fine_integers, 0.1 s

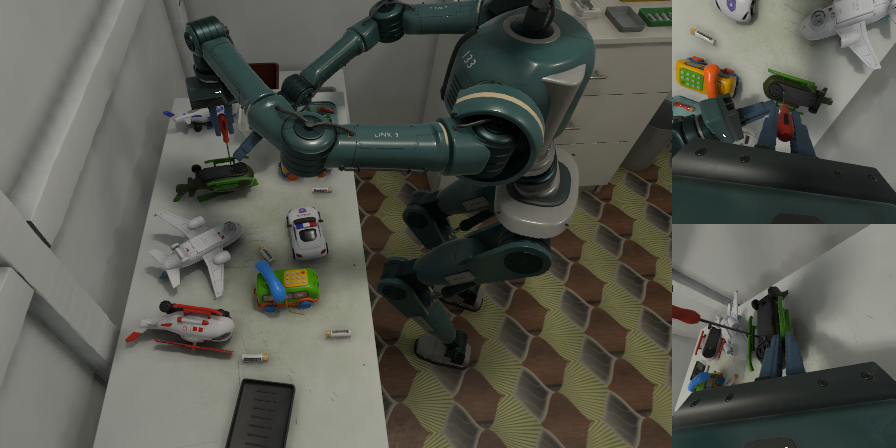R 591 196 826, 45 74 -50, 56 -67 -49, 6. L 583 240 946, 1 5 -100, 79 62 4, 17. Base. Camera 77 891 1614, 22 -58 -79, -93 -36 0
59079,19615,82592,-21807,-4705,-8785,643,58269,23999,94568,-13668,-28144,-707,1664,0,0,0

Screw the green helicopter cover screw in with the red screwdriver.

59051,19646,82565,-21810,-4708,-8776,11,58269,23999,94218,-13687,-28134,-706,829,-3,9,0
